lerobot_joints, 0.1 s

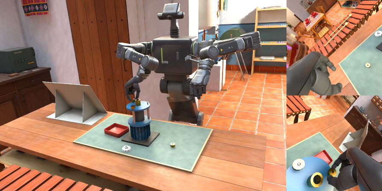R joints 98 -1 -102 62 77 -110 135, 538 -42 1073, 0 0 -100, 23 -97 0, 9, tips 16 30 124, 15 64 125, 7 44 71, -9 40 63, -21 39 57. L joints 117 60 -117 99 82 -53 34, 534 313 1113, 0 0 -100, -99 15 0, 21, tips 14 -22 124, 15 -73 126, 6 -43 73, -10 -41 66, -21 -39 59. Torso joints 378. Base. Camera 1572 613 1519, -82 -47 -33, -47 88 -7
{"right_j1.pos": 98.1, "right_j2.pos": -0.5, "right_j3.pos": -101.9, "right_j4.pos": 62.3, "right_j5.pos": 77.4, "right_j6.pos": -110.5, "right_j7.pos": 135.1, "right_grip.pos": 9, "right_thumb_x.pos": 15.6, "right_thumb_y.pos": 30.1, "right_thumb_z.pos": 124.0, "right_index_x.pos": 15.4, "right_index_y.pos": 63.5, "right_index_z.pos": 125.4, "right_middle_x.pos": 6.7, "right_middle_y.pos": 43.8, "right_middle_z.pos": 71.1, "right_ring_x.pos": -9.4, "right_ring_y.pos": 40.3, "right_ring_z.pos": 62.6, "right_little_x.pos": -20.8, "right_little_y.pos": 39.0, "right_little_z.pos": 56.7, "left_j1.pos": 117.0, "left_j2.pos": 60.4, "left_j3.pos": -116.7, "left_j4.pos": 99.3, "left_j5.pos": 82.5, "left_j6.pos": -52.9, "left_j7.pos": 34.3, "left_grip.pos": 22, "left_thumb_x.pos": 14.5, "left_thumb_y.pos": -21.9, "left_thumb_z.pos": 124.5, "left_index_x.pos": 15.0, "left_index_y.pos": -72.7, "left_index_z.pos": 125.8, "left_middle_x.pos": 5.9, "left_middle_y.pos": -43.1, "left_middle_z.pos": 73.4, "left_ring_x.pos": -9.6, "left_ring_y.pos": -40.5, "left_ring_z.pos": 65.7, "left_little_x.pos": -21.1, "left_little_y.pos": -39.0, "left_little_z.pos": 59.3, "t1.pos": 377.8, "forward.pos": 0.0, "left.pos": 0.0, "turn_left.pos": 0.0}

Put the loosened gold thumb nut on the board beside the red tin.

{"right_j1.pos": 101.4, "right_j2.pos": 7.9, "right_j3.pos": -104.1, "right_j4.pos": 80.0, "right_j5.pos": 70.8, "right_j6.pos": -97.6, "right_j7.pos": 118.1, "right_grip.pos": 0, "right_thumb_x.pos": 16.5, "right_thumb_y.pos": 40.0, "right_thumb_z.pos": 121.5, "right_index_x.pos": 17.2, "right_index_y.pos": 51.6, "right_index_z.pos": 122.0, "right_middle_x.pos": 6.7, "right_middle_y.pos": 43.8, "right_middle_z.pos": 68.8, "right_ring_x.pos": -10.0, "right_ring_y.pos": 40.4, "right_ring_z.pos": 59.9, "right_little_x.pos": -20.5, "right_little_y.pos": 39.6, "right_little_z.pos": 54.5, "left_j1.pos": 116.9, "left_j2.pos": 60.4, "left_j3.pos": -116.7, "left_j4.pos": 99.2, "left_j5.pos": 82.5, "left_j6.pos": -52.8, "left_j7.pos": 34.3, "left_grip.pos": 22, "left_thumb_x.pos": 14.6, "left_thumb_y.pos": -21.8, "left_thumb_z.pos": 124.5, "left_index_x.pos": 14.9, "left_index_y.pos": -71.4, "left_index_z.pos": 125.7, "left_middle_x.pos": 5.8, "left_middle_y.pos": -43.2, "left_middle_z.pos": 73.3, "left_ring_x.pos": -9.7, "left_ring_y.pos": -40.5, "left_ring_z.pos": 65.5, "left_little_x.pos": -20.9, "left_little_y.pos": -39.0, "left_little_z.pos": 59.3, "t1.pos": 378.1, "forward.pos": 0.0, "left.pos": 0.2, "turn_left.pos": 0.0}
